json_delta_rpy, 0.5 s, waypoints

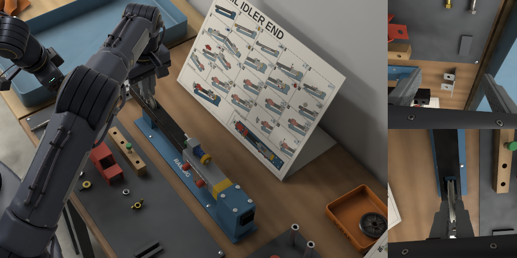R 524 84 123, 0 0 -100, -100 -1 0, 8. L 360 200 141, 39 4 -92, -2 100 4, 83. Base. Camera 54 -800 1206, 36 52 -78, 82 -57 0

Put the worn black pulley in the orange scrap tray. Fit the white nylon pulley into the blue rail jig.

{"right": {"position": {"x": 0.0, "y": 0.0, "z": -20.0}, "grip": 0.20}, "left": {"position": {"x": -35.6, "y": 36.5, "z": -88.0}, "rotation": {"roll": -2.4, "pitch": 19.8, "yaw": -0.7}, "grip": 0.39}, "base": {"forward": 0.2, "left": -0.7, "turn_left": 0.0}}
